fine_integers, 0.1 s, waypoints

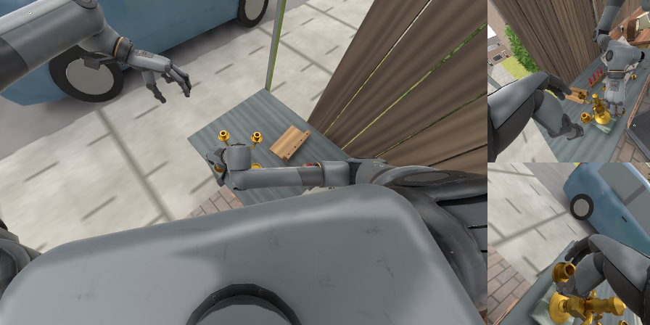R 389 38 208, 1 -3 -100, 76 66 -1, 47, tips 17 15 124, 26 78 124, 6 79 125, -13 40 66. L 553 129 447, -26 -19 -95, 0 98 -20, 67, tips 17 -5 124, 27 -88 125, 6 -88 125, -13 -41 67. Base. Head -11 66. Camera 109 -11 834, 40 -8 -91, -19 -98 0
38886,3791,20776,12935,28354,-318,4673,1674,1515,12360,2640,7820,12445,560,7855,12475,-1312,4033,6638,55320,12851,44684,-389,-28704,2843,6713,1683,-463,12372,2733,-8824,12501,560,-8828,12472,-1313,-4055,6666,0,0,0,-1931,11521

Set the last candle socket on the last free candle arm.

38925,3891,21858,12882,28383,-305,4657,1759,1462,12394,2642,7904,12469,560,7798,12401,-1326,4025,6611,55360,12872,44635,-442,-28701,2713,6739,1715,-458,12377,2703,-8844,12500,560,-8814,12473,-1334,-4056,6584,-2,0,5,-1935,11522
